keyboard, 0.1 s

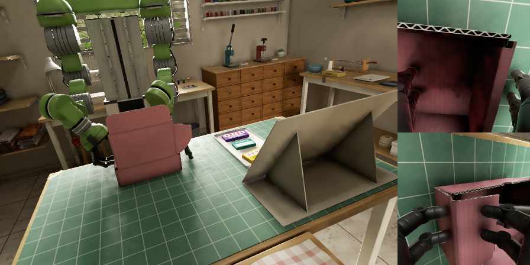R -320 388 702, 50 84 18, 79 -53 29, 41, tips 18 -28 131, 18 29 131, -18 30 132, -18 -28 130. L -146 438 735, 1 100 0, 91 -1 41, 126, tips 19 74 147, 18 -74 147, -18 -75 146, -18 74 147. Base. Camera 453, -4 41 91, 100 9 0

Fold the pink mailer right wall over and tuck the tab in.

R> f3 w1 k2 j4 middle 0 -1 0 L> x9
